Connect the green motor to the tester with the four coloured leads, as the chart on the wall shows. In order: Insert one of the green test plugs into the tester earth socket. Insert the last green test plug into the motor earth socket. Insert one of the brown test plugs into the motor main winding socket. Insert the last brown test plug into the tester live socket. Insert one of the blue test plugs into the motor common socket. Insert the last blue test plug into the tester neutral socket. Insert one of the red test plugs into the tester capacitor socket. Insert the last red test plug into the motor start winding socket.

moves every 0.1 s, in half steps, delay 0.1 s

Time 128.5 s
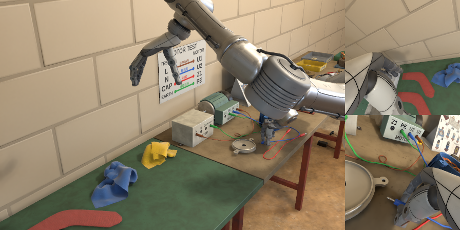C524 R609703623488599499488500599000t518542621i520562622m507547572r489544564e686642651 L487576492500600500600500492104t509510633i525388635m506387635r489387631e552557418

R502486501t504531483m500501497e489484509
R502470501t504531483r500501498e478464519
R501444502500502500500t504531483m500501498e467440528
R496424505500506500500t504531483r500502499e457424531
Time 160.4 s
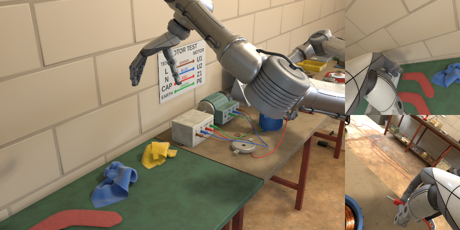C524 R636680639505599511594499465000t518542621i519562623m507548568r489546560e680591664 L487576493500600500600500492104t509510633i525388635m506387635r489387631e552557419

R422490504502446501500t503531483
R420494510502444501500t503531483
R420498518502444501500t503531483
R419504526502446501500t503531483
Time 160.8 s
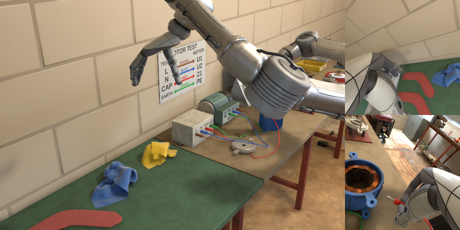C524 R620678640500599512600500500000t518542621i519562623m507548568r489546560e662592661 L487576492500600500600500492104t509510633i525388635m506387635r489387631e552557418

R418508532499446502500t503531483
R418512538499444502500t503531483
R418516547501444502500t503531483
R416516551501444502500t503531483
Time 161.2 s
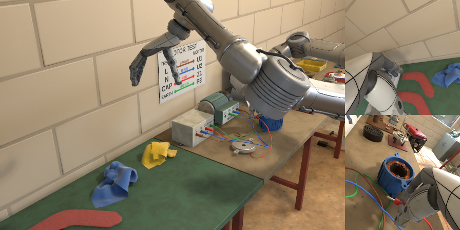C524 R602680647496599510592500539000t518542621i519562623m507548568r489546560e650591656 L487576492500600500600500492104t509510633i525388635m506387635r489387631e552557418

R418520551501446502500t503531483
R428528548503456503500t503531483
R440534543503468505500t503531483
R456528537501480504500t503531483
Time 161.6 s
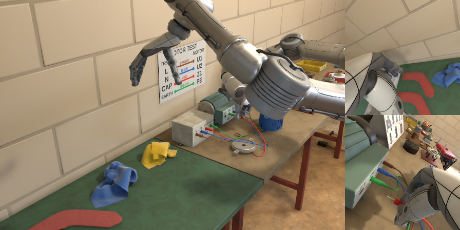C524 R583686658492599508570499572000t518542621i519562623m507548568r489546560e641592652 L487576492500600500600500492104t509510633i525388635m506387635r489387631e552557418

R471516529t502531483
R487506515501498502500t502531483
Rt502531483
R504500501t502531483
